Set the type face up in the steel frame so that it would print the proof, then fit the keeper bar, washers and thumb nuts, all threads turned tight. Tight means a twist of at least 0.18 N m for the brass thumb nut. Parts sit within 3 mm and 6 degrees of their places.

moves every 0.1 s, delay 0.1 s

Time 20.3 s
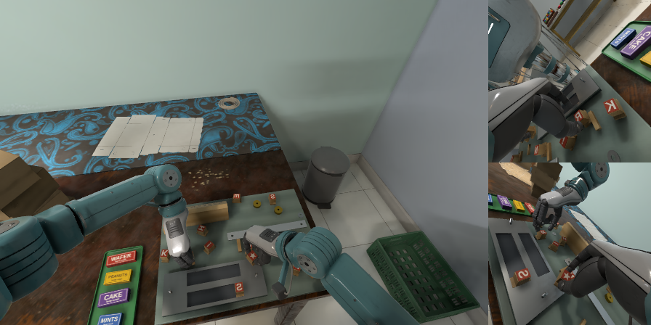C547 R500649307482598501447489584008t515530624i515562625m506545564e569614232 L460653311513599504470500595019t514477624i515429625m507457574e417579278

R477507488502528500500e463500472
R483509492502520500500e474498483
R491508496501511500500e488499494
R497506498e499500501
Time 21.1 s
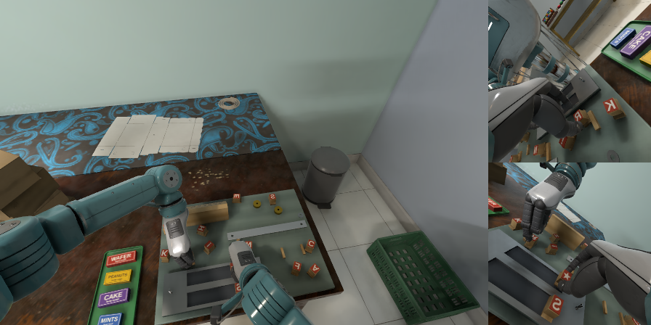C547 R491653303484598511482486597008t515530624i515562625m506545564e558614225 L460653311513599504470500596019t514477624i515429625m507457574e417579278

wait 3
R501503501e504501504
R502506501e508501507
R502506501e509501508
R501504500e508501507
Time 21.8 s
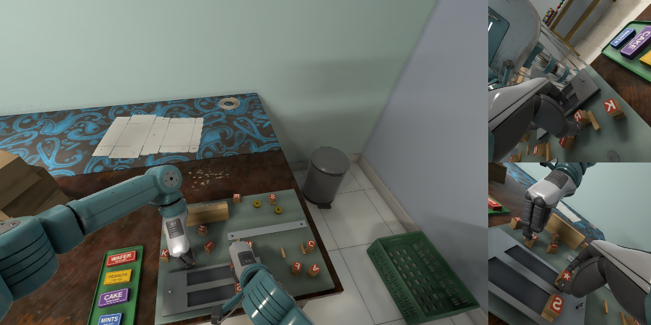C547 R492655303484598511482486597008t515530624i515562625m506545564e560614227 L460653311513599504470500595019t514477624i515429625m507457574e417579278

R501502498e508500505
R501501496e507500504
R501501498497500499500e504501509
R500502501493500499500e501502516
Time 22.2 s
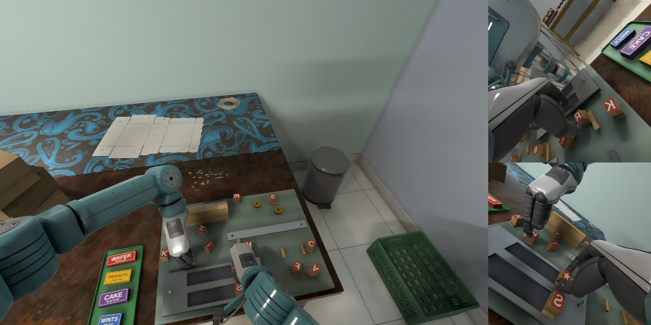C547 R492655302484598511482487597008t515531624i515563625m506545564e563615230 L460653311513599504470500596019t514477624i515429625m507457574e417579278

R501502504490500498500e500502521
R501502504490500498500e500502521
R501501503494500499500i502489497m500500499e502501517
R501501502
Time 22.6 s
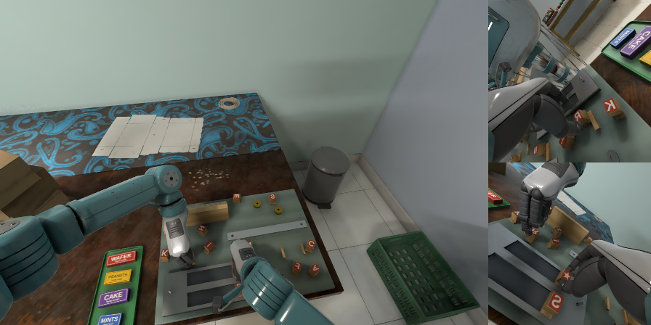C547 R493656303486599498482500598008t515531624i515563625m506545564e563615238 L460653311513599504470500596019t514477624i515429625m507457574e417579278

Re505499508
R500501501
Re504499506
hold
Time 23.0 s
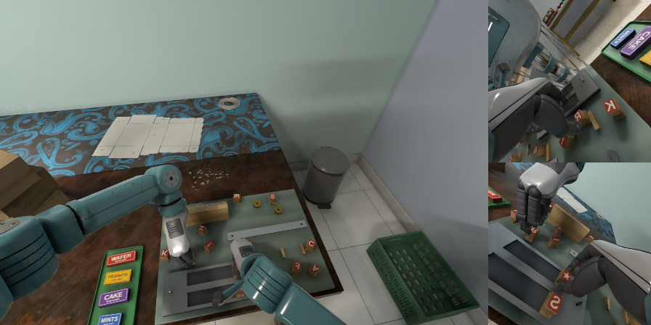C547 R493656304486599498482500598008t515530624i516562625m507545563e565615240 L460653311513599504470500595019t514477624i515429625m507457574e417579278

hold
Rt500507498i501493498
Rt500502499i500498499
Rt500499500i500501500
Rt500499500i500501500
Rt500498500i500502500
Rt500498500i500503500
Rt500496500i500504500
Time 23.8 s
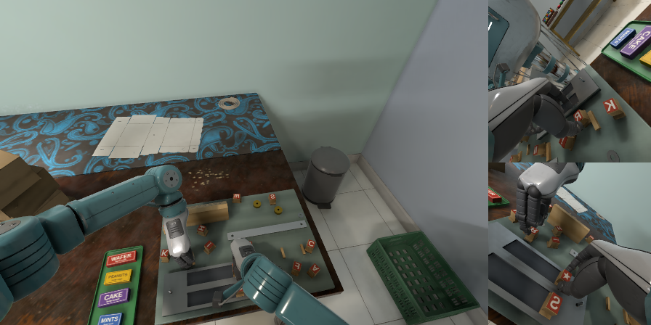C547 R493657304486599498482500598012t515527624i516564625m507545563e565615241 L460653311513599504470500596019t514477624i515429625m507457574e417579278

Rt500498500i500504500m500499503
Rm500499506
hold
Rm500500506
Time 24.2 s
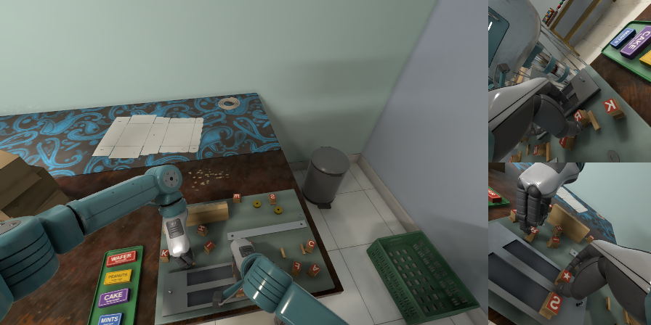C547 R493657304486599498482500598016t515525624i516568625m507544567e565615241 L460653311513599504470500596019t514477624i515429625m507457574e417579278

Rm500500506
hold
Ri499500500
R500499500
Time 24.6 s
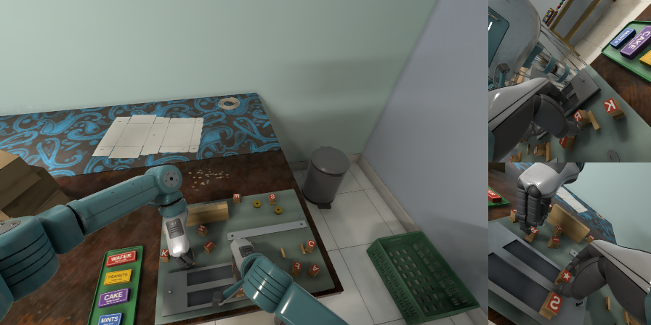C547 R493657304486599498482500598016t515525624i516569625m507543573e565615241 L460653311513599504470500596019t514477624i515429625m507457574e417579278

R500494500e502500504
R501489500m500500501e504500507
R508487500500503499500e505500503
R518487500500507498500
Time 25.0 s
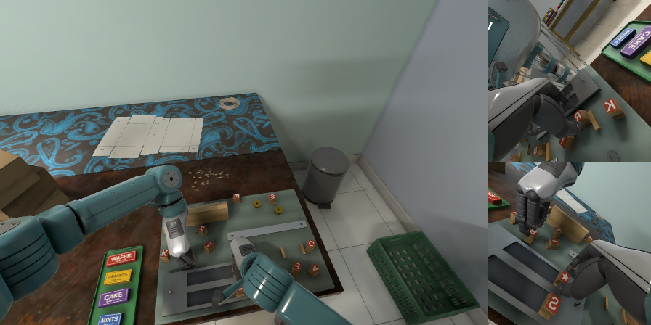C547 R493653304486599498482500598016t515525624i515569625m507543574e567615242 L460653311513599504470500596019t514477624i515429625m507457574e417579278

R533489501500513497500
R545492502500518495500
R551495502500521494500
R552498502500521494500e514496486
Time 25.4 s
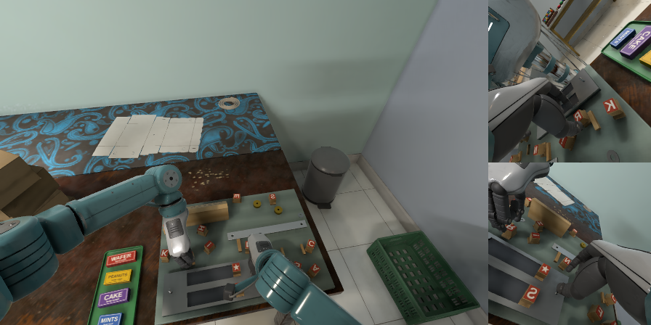C547 R511649305492600500507500600016t515525624i515569625m507543574e571614236 L460653311513599504470500596019t514477624i515429625m507457574e417579278

R551501501499520495500e514496488
R548505501499519495500e511496490
R535508501499514496500
R521509502499509497500
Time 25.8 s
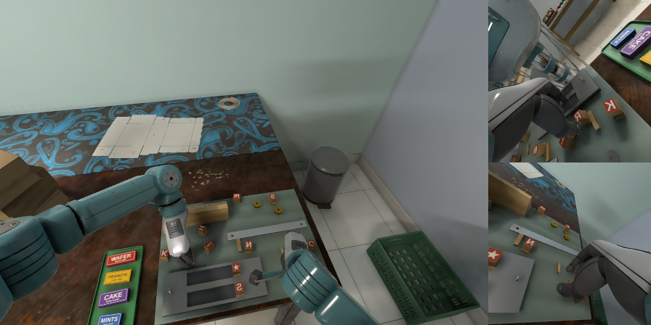C547 R529650305498600501531500595016t515525624i515569625m507543574e576613231 L460653311513599504470500596019t514477624i515429625m507457574e417579278

R510508501
R503505500
hold
R500501500
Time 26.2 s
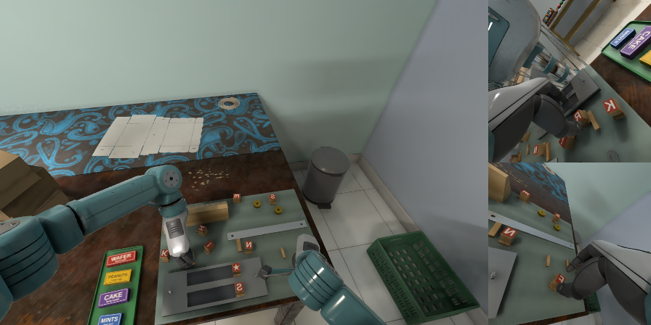C547 R533653305500600500536500593016t515525624i515569625m507543574e577612231 L460653311513599504470500595019t514477624i515429625m507457574e417579278

hold
hold
hold
R499508499501501500500
R499515499
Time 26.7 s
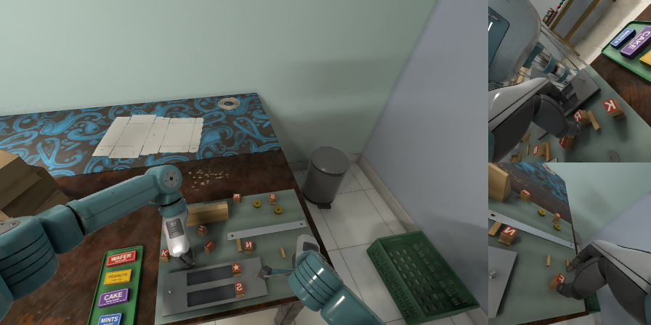C547 R533654305500600500536500593016t515525624i515569625m507543574e577612230 L460653311513599504470500596019t514477624i515429625m507457574e417579278

R499514499
R499508500
hold
R500501500
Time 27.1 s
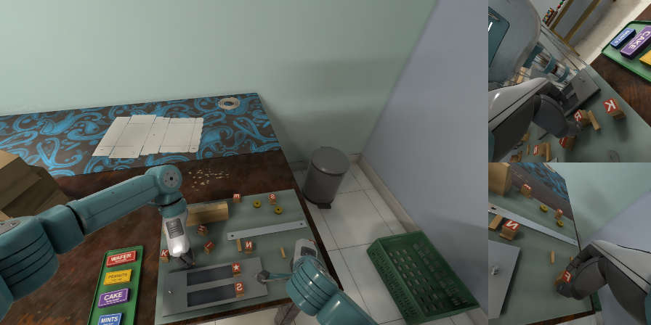C547 R533658305500600501536499593016t515525624i515569625m507543574e576612230 L460653311513599504470500596019t514477624i515429625m507457574e417579278

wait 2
Rt500504500i500495500
hold
Rt500504500i500495500
R500499500t500504500i501495500
